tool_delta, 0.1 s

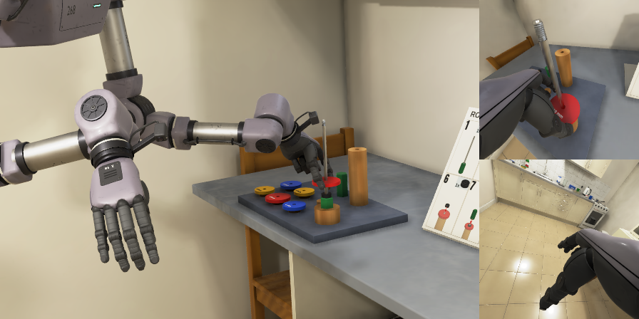R -163 394 1109, 23 97 -7, 7 -9 -99, 96, tips 15 -12 123, 26 105 124, 5 106 125, -16 106 122, -40 102 103. L 161 503 1797, 37 92 -15, -27 -5 -96, 41, tips 15 -9 124, 24 -83 126, 5 -45 62, -12 -43 56, -28 -40 51. Base. Camera 623, -2 24 97, 100 7 0

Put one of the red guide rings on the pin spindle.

R500500500 L491499518500500500485t500492500i499508500m500501500r500500500l500501501 B500500500
